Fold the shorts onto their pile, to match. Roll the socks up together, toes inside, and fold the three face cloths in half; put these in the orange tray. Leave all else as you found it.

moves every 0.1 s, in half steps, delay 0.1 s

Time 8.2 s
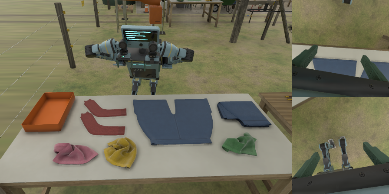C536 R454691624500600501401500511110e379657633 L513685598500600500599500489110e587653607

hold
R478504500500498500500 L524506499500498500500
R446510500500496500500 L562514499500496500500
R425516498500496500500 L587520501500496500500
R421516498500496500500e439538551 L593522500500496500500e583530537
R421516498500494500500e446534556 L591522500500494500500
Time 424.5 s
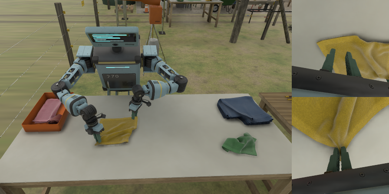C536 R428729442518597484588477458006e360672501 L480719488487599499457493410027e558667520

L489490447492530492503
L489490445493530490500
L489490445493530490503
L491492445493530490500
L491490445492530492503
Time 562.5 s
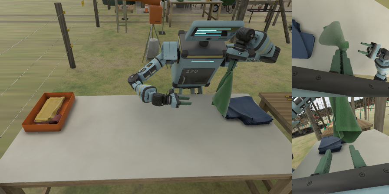C536 R574684491600509505505500400044e480685554 L624630493480596482403478490003e698615527

hold
hold
hold
hold
hold
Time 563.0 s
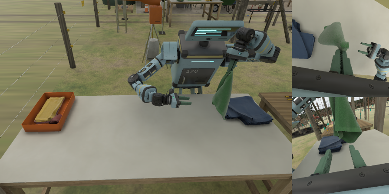C536 R574684491600509505505500400044e480685554 L624630493480596482403478490003e698615527

hold
hold
hold
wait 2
R520504511500512498500
R541510524500526498497
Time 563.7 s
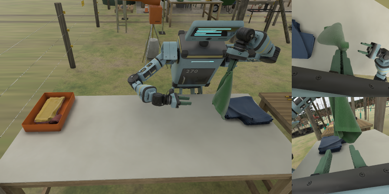C536 R575684491600508504504500400044e480685554 L624630493480596482403478490003e698615527

R549512530500530496500
R547512528500530496500
R547512526500530496500
R545510526498528496497
R533508519498522498500
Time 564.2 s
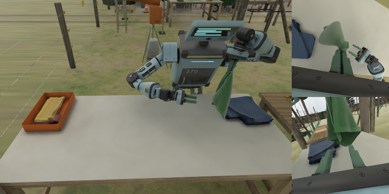C536 R588687499597505476476500403038e477687562 L624630493480596482403478490003e698615527

R523506513500518498500 L500500500
R521504513500514498500
R521504513500512498500
R530504501500510498500
R543504486e523464433
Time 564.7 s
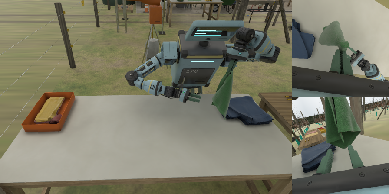C536 R595689503592503462462500408038e475680559 L624630493480596482403478490003e698615527

R553504476
R557506474
R541504482
R516502495
R502500500
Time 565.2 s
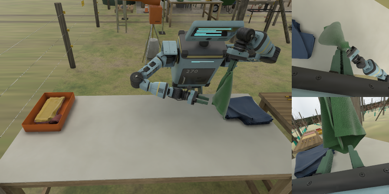C536 R608690498592503461461500408038e484674542 L624630493480596482403478490003e698615527

hold
hold
hold
hold
R500502498 L500500500
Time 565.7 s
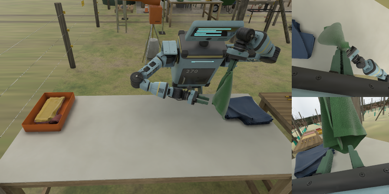C536 R608689498592503461461500408038e484674541 L624630493480596482403478490003e698615527

hold
hold
hold
hold
hold
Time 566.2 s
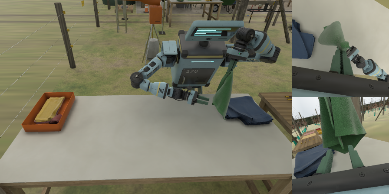C536 R608690497592503461461500408038e484674541 L624630493480596482403478490003e698615527

hold
hold
hold
hold
hold
hold
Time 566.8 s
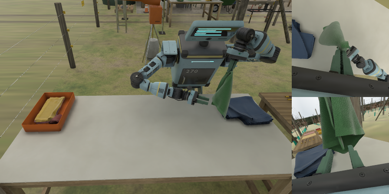C536 R608690497592503461461500408038e484674541 L624630493480596482403478490003e698615527

R516498493
R531498485
R537500483
R537500481
R537498483
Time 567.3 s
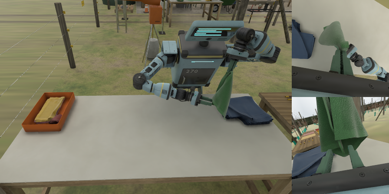C536 R614690494592503461461500408038e489674536 L624630493480596482403478489003e698615527

R533500485
R518500491
R506500496
hold
R500500500500500500481
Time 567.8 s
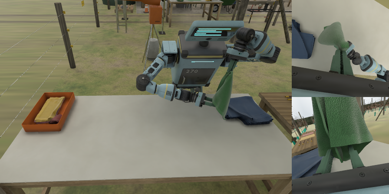C536 R620689492592503461461500408038e495673530 L624630493480596482403478490003e698615527

hold
hold
hold
R500500500500500500480
hold
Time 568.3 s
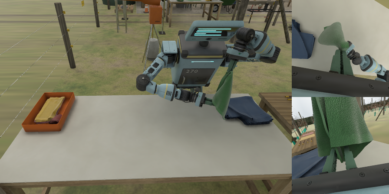C536 R620689492592503461461500408005e495673530 L624630493480596482403478490003e698615527

hold
hold
hold
hold
hold
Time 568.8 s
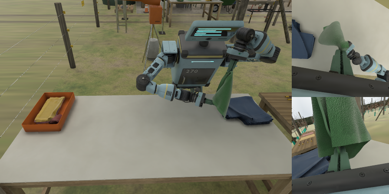C536 R620689492592504461461500408003e495673530 L624630493480596482403478490003e698615527

hold
hold
R496498506500500502500 L502502500504488502500
R490496512502498504500 L504504500506474504500
R489496514 L504504500506468506500
R489496514502498504500 L504502500506466506500e508494506
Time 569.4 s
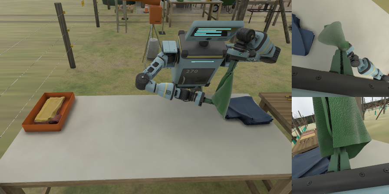C536 R618689493592505461461500408003e494670530 L624631493480596482406477477003e698615527

R489494514502498504500 L504502500508466506500
R489496514502498504500 L504504502508466506500
R489496514502498504500 L502504500508468506500
R489496514502498504500 L502504500508468506500
R491496514502498504500 L504504500506466506500
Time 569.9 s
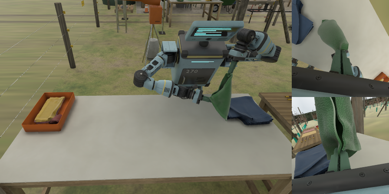C536 R616688497592509463463500407003e491665531 L625631493480596483419474447002e700615528

R491496514502498504500 L504504500506466506500e510496506
R490494512502498504500 L504502500508468506500
R488494511502498506500 L504504500508468506500
R482492505504494512500 L506508500506468506500
R474488499505490518500 L508510500506470506500
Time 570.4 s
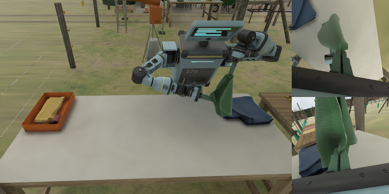C536 R612686500592515465464500407003e488659532 L626633493480596482442474423002e701614529

R468486497505488520500e488414509 L508512500508470506500
R468488495505488520500e492416512 L508514500508468506500e512498506
R468488495505490520500 L508514500506468506500
R468486495505490520500 L508512502506470506500
R466486495505490520500 L508514500508470506500
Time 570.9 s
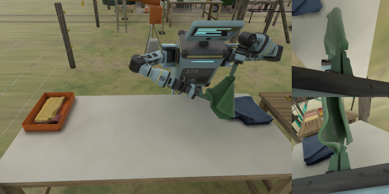C536 R604683499591533475474499404003e485638535 L629636493480596482469476408002e705615531

R466486495505488520500e493456520 L506512500508470504500
R466488495505488520500e491468520 L506512500506470504500
R466488495505488520500e493478516 L506512500506470506500
R466486495505488520500e489488516 L508512500506470506500
R466484493503490520500e496488512 L508514500508468506500
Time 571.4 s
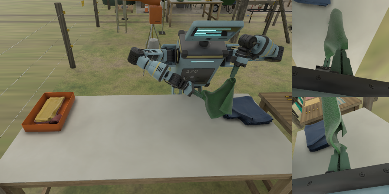C536 R593678497584553487485500401003e483626541 L631640494480596482500482402002e708616532

R470476493499492526500e500478510 L504518500508470506500
R474462493497492530500e508462508 L500518500508472504500
R474458491495492532500e514460505 L500518500508472504500
R474458491495492532500e516464503 L500522500508470504500
R474456489495494532500e518468499 L500522500508470506500
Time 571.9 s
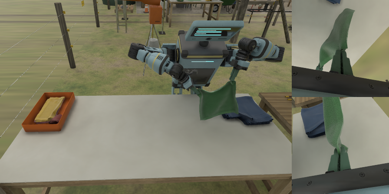C536 R586670495570571491492495400003e484619543 L631645494481597484526489404002e709617532

R472454489493494534500e518472497 L498520502508472506500
R472454489493492534500e520476493 L500520500508472504500
R472456491495492532500e522478491 L500520500508470504500
R470456489495494532500e524476491 L498518500508470506500
R474458491495494530500e524478491 L498518500508474506500
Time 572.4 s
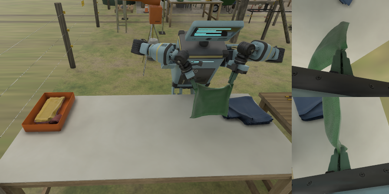C536 R578657492545589490501488401003e489612542 L631650494481597485552497415002e710619532

R484472495495496520500e516488493 L500512500504484502500
Re506496496 L500504500502494500500
hold
hold
hold
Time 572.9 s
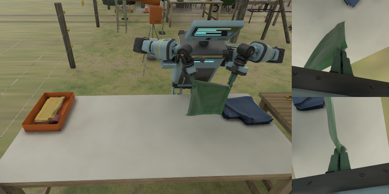C536 R575653491535593489505486401003e492609541 L631652494480597486560501420002e710619532

hold
L502500500
hold
hold
hold
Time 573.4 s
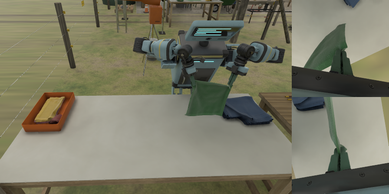C536 R575653491535593489505486401003e492609541 L631653494480597486560501420002e711619532

hold
hold
hold
hold
hold
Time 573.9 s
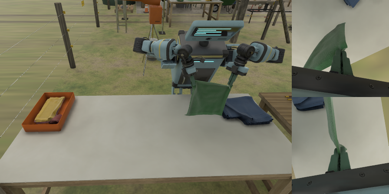C536 R575653491535593489505486401003e492609541 L631653494480597486560501420002e711619532

hold
hold
hold
hold
hold
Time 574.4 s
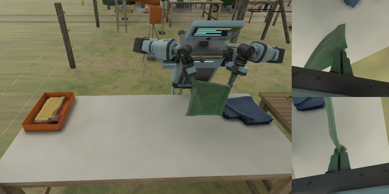C536 R575653491535593489505486401003e492609541 L631653494480597486560501420002e711619532

hold
hold
hold
hold
hold
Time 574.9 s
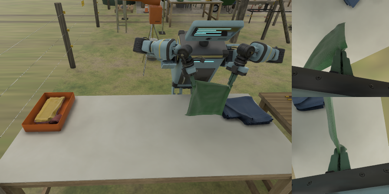C536 R575653491535593489505486401003e492609541 L631653494480597486560501420002e711619532

hold
hold
hold
hold
hold
B500499500
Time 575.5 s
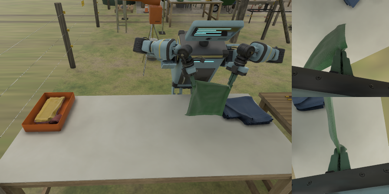C536 R575653491535593489505486401003e492609541 L631653494480597486560501420002e711619532

B500498500
L500500500 B500496500
B500493500
B500491500
B500489500
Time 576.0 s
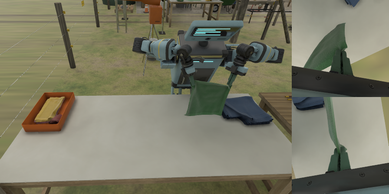C536 R573653491535593489505486401003e489609541 L629653493480597486560501420002e708619532

B500488500
B500486501
B500484501
B500482500
B500480500
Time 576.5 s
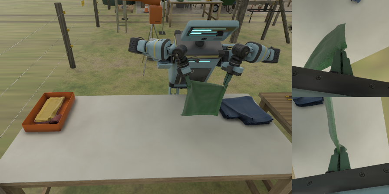C536 R567653491535593489505486401003e483609540 L623653493480597486560501420002e702619532

B500478500
B500477501
B500476501
B500474501
B500472500
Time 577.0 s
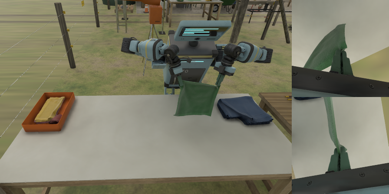C536 R554653490535593489505486401003e471609539 L611653493480597486560501420002e690619531

B500470500
B500469500
B501468501
B501467501
B500466501
